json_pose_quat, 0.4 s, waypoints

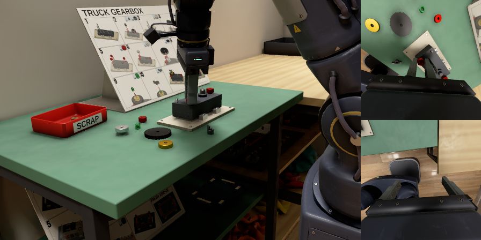R 266 -276 217, 0 0 -100, 0 -100 0, 110. L 446 85 68, 15 -12 -98, 73 -65 20, 19. Camera -22 703 263, 60 -74 -31, -78 -62 -3
{"right": {"position": [0.266, -0.276, 0.217], "rotation": [0.000, -1.000, 0.000, 0.001], "gripper": 0.110}, "left": {"position": [0.446, 0.085, 0.068], "rotation": [0.089, 0.907, 0.408, 0.044], "gripper": 0.019}}

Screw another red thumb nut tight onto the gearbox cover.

{"right": {"position": [0.266, -0.276, 0.218], "rotation": [0.000, -1.000, 0.000, 0.000]}, "left": {"position": [0.447, 0.084, 0.067], "rotation": [0.064, 0.994, -0.030, 0.084], "gripper": 0.012}}
